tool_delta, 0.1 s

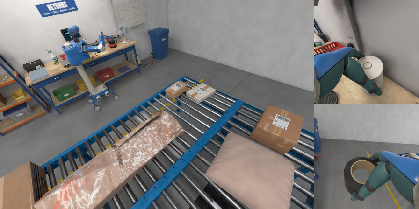R -934 765 2564, 1 91 42, 100 0 -1, 96, tips 15 -14 121, 21 111 120, 4 107 125. L -1916 1024 3269, -21 85 49, 96 9 26, 96, tips 15 13 123, 21 -107 123, 4 -106 125. Base. Camera 2012, -7 69 72, 99 10 0

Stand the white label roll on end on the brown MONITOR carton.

R500500499500500500498t500515503i500488504m500488501 L500501500500500500500t500497501i500499500m500505500 B500500500
